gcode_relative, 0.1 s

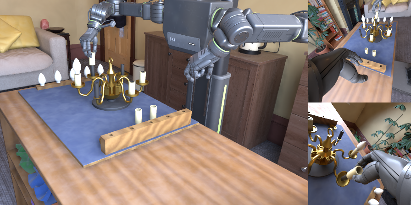R 440 -269 206, 0 6 -100, 93 37 2, 20, tips 12 21 105, 20 54 106, 5 54 105, -9 35 47, -18 35 43. L 396 313 250, -40 -17 -90, -65 74 14, 37, tips 12 -14 105, 20 -64 106, 5 -64 106, -9 -34 55, -18 -33 50. Base. Camera 1094 820 521, -64 -65 -40, -73 69 4

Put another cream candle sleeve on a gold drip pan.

T1 G91 G1 X0.0 Y-0.4 Z-2.5 A0.0 B0.0 C0.0 S5.1
